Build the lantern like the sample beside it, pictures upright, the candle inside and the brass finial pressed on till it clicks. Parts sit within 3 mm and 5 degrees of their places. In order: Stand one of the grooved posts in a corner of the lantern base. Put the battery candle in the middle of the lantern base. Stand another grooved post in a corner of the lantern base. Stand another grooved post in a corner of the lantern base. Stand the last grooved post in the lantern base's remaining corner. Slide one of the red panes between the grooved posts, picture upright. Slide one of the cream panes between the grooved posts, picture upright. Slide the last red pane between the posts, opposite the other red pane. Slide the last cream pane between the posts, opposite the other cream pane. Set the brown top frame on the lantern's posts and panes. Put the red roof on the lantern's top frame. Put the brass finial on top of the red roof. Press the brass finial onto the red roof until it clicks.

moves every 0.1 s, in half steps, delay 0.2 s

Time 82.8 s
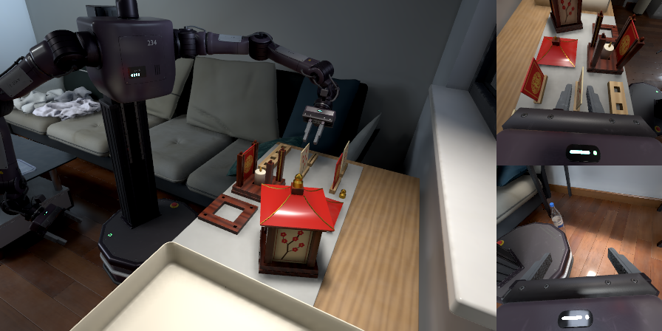C530 R345704468582557500500500400110e300584483 L562609493466567434411500546028e516542575

hold
hold
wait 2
L494508492
L488518483
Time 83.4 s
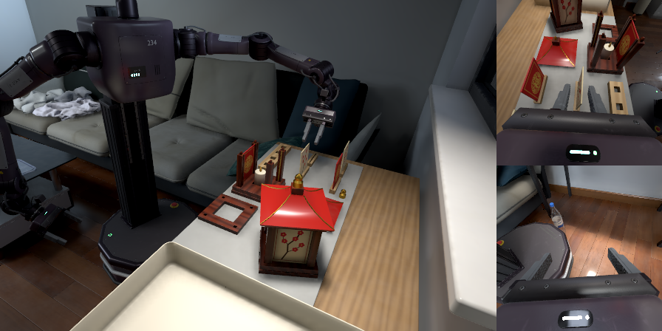C530 R345704468582557500500500400110e300584483 L563609493466567434411500546034e516542575

L484524473
L483528472
L484526476
L487518482
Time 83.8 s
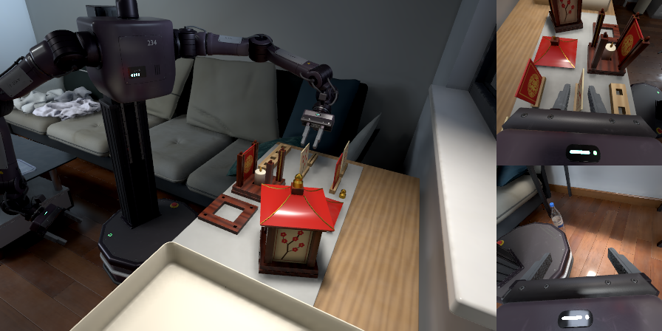C530 R345704468582557500500500400110e300584483 L561612489466567434411500546034e516544573

L494508492
hold
L499498501
L499498501500500500466
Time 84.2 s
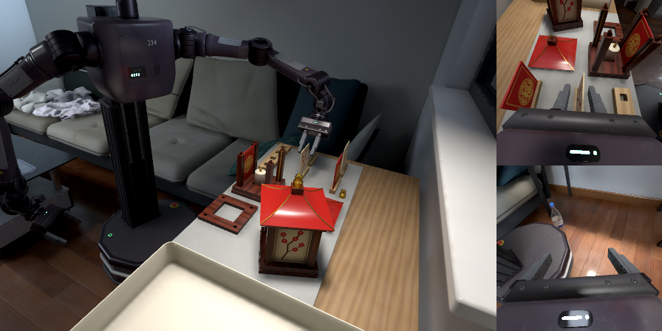C530 R345704468582557500500500400110e300584483 L558617485466567434411500546034e516546571

hold
hold
hold
hold
hold
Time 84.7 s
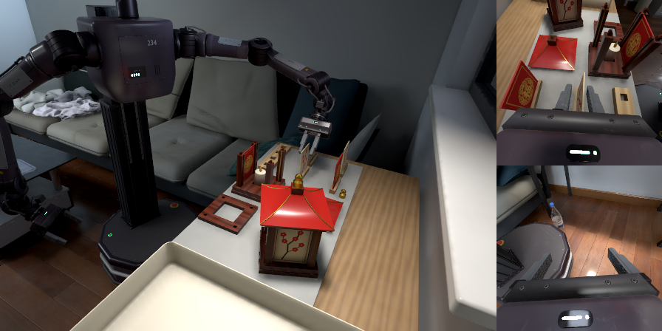C530 R345704468582557500500500400110e300584483 L558617485466567434411500546021e516546571

L499496501
L499480501
L497462503
L492450509500496500500
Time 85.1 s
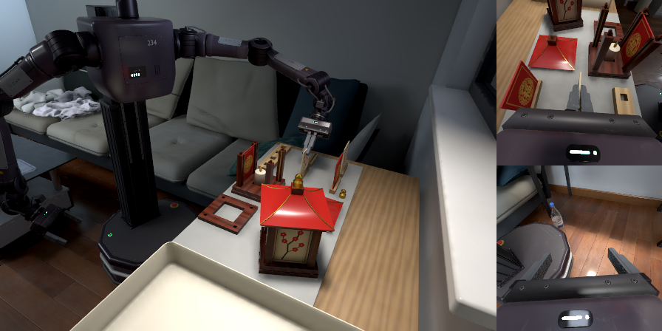C530 R345704468582557500500500400110e300584483 L558617485466567434411500546002e516546571

L485448516500488500500
L474458527500480500500
L464472537499474501500
L458476543499468501500
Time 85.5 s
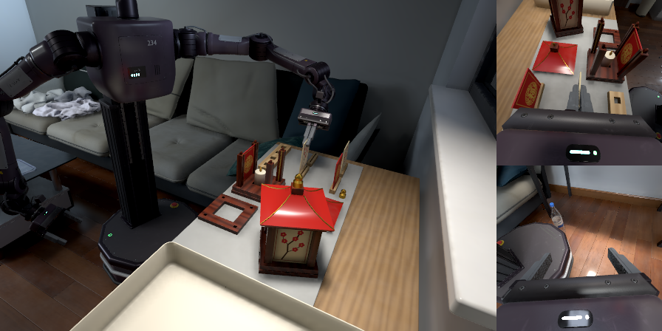C530 R345704468582557500500500400110e300584483 L557607486469567433409500542002e516542579

L455474540500466500500
L455472535500464500500
L455474529500464500500
L457474522500466500500
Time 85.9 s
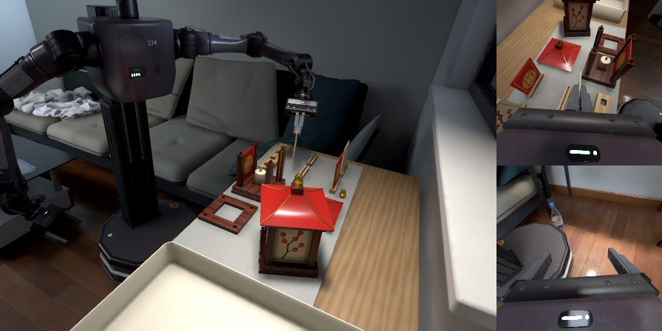C530 R345704468582557500500500400110e300584483 L550602494483567428403500523002e511544605

L459476516499466501500
L462476511499464501500
L465476508500464500500
L466476501500464500500
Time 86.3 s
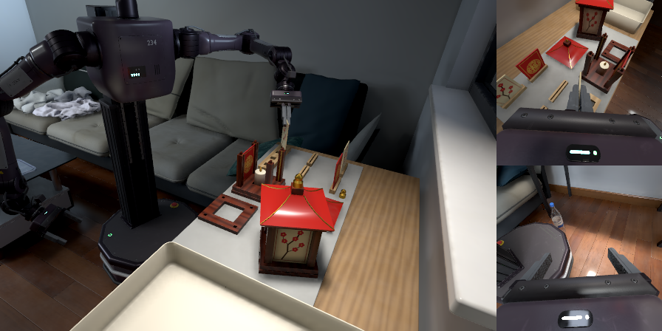C530 R345704468582557500500500400110e300584483 L540596500505567426400500493002e504544619

L467476493500464500500
L470476488500464500500
L471474484500464500500e523488464
L473474476500464500500
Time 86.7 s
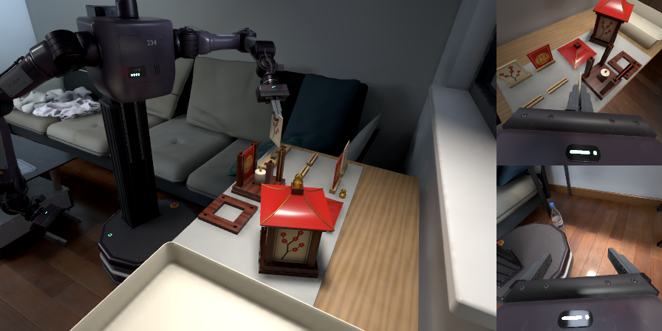C530 R345704468582557500500500400110e300584483 L533591500525567430406500465002e501543622

L474476472500464500500
L475476465500464500500
L478474459500464500500
L478474451500464500500e534450355
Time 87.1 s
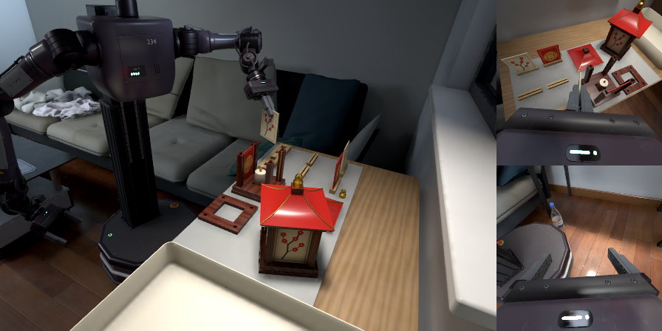C530 R345704468582557500500500400110e300584483 L527586495543567439419500442002e508541611

L478474445500464500500e516428346
L479474447500464500500e489396356
L484478454500468500500e465386378
L490482468500476500500e460410412
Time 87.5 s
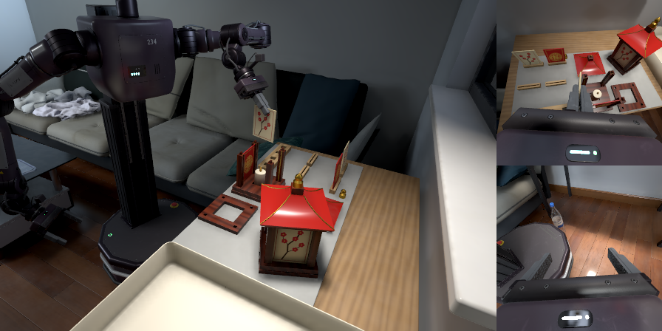C530 R345704468582557500500500400110e300584483 L523582486556567451434500424002e515531582

L491488480500484500500e469446443
L497494492499492501500e483476472
L500498500
hold
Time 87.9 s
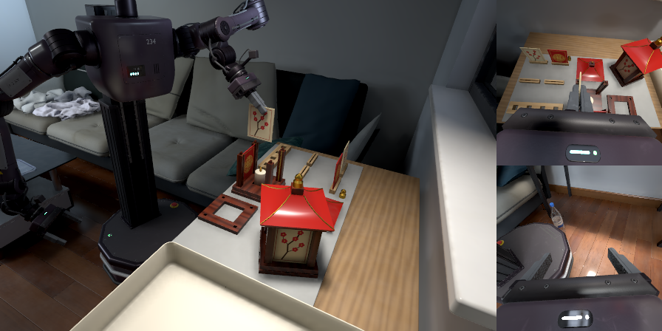C530 R344704468582557500500500400110e300584483 L519577476566567465453500412002e508512562

hold
hold
hold
hold
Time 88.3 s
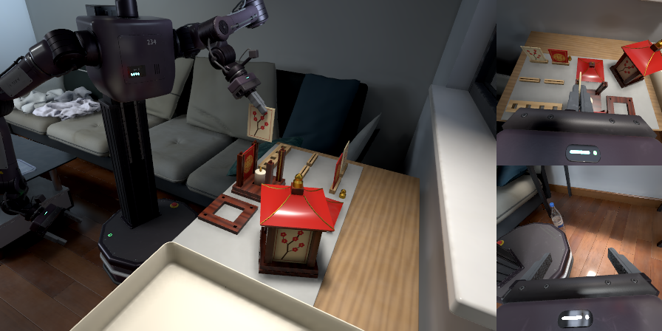C530 R345704468582557500500500400110e300584483 L520577475566567465454500411002e507511561

hold
hold
L513500498e494492497
L525500491e490482496
L534500485500500500500e489480495
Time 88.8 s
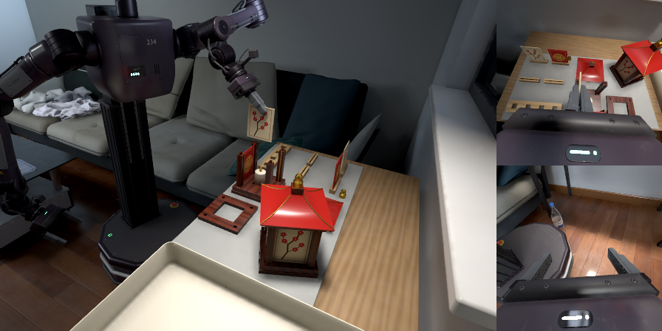C530 R345704468582557500500500400110e300584483 L520577475566567465454500411002e507511561

L535504487e490484493
L524512493500500500500
L510520498
L503522503
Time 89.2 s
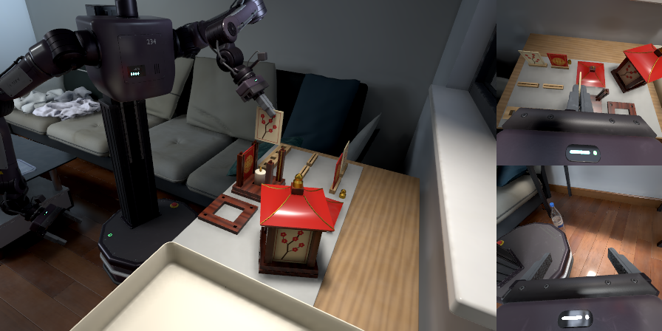C530 R345704468582557500500500400110e300584483 L527578472566567466454500411002e505507561

L500518503
L500510503
hold
hold
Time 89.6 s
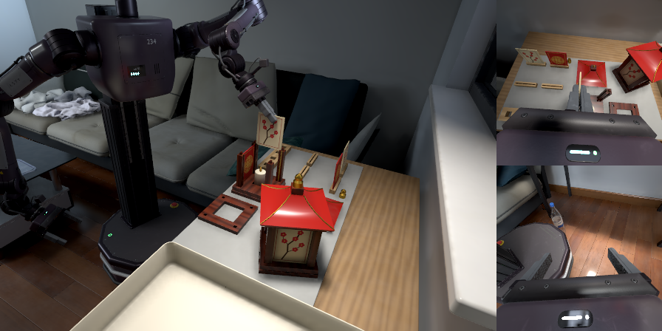C530 R345704468582557500500500400110e300584483 L528583471566567466454500411002e506509560

hold
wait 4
L501516504
L501538504
L500562503
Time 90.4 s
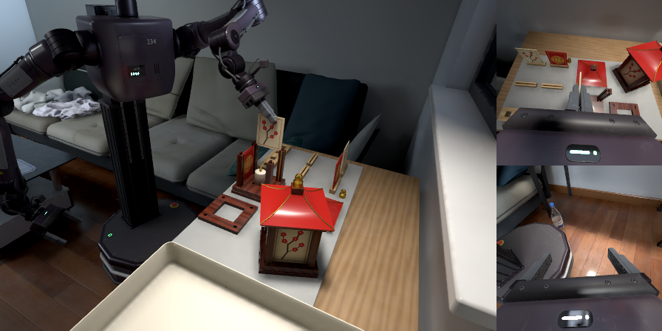C530 R345704468582557500500500400110e300584483 L528583471566567466454500411002e506509560

L500576503e505530474
L500584503
L499580504
L499564504
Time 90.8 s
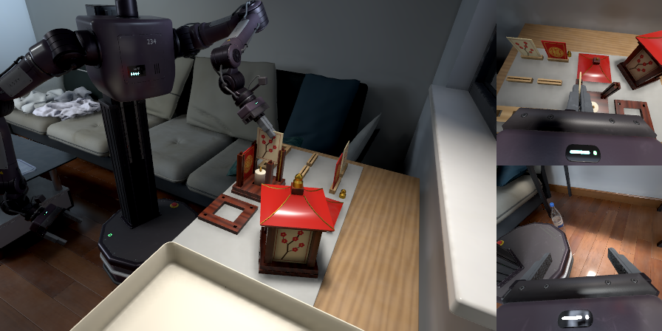C530 R345704468582557500500500400110e300584483 L528598472566567466454500411002e507514556

L499544504
L500522503
hold
hold
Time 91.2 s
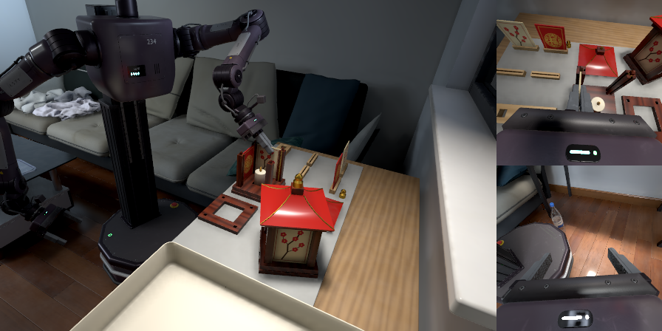C530 R345704468582557500500500400110e300584483 L528610472566567466454500411002e509521552

hold
L500500503500500500514
hold
hold
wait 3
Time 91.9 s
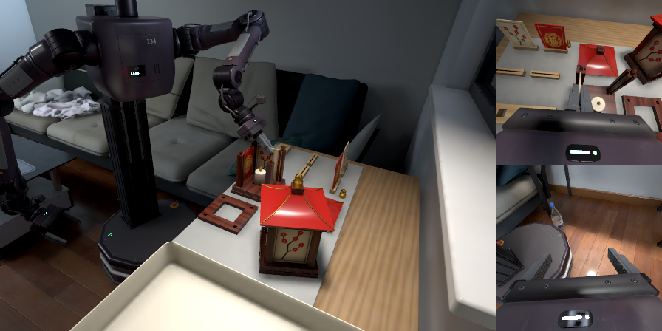C530 R345704468582557500500500400110e300584483 L528611472566567466454500411007e509522552

L492490506
L480478512
L479464516500500500518
L485454516500502500500
